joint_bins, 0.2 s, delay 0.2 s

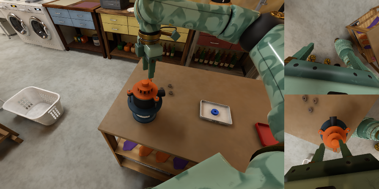R joints 100 43 -86 100 136 -120 11, 475 -205 273, 0 0 -100, -100 4 0, 46. L joints 131 71 -107 104 154 -132 81, 404 402 357, 0 0 -100, 0 -100 0, 110. Torso joints 388. Base. Head -23 48. Camera 122 -30 573, 61 -26 -74, -39 -92 0

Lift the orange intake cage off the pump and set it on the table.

127 127 128 129 128 128 125 107 128 128 128 128 128 128 128 255 128 128 128 128 128 128
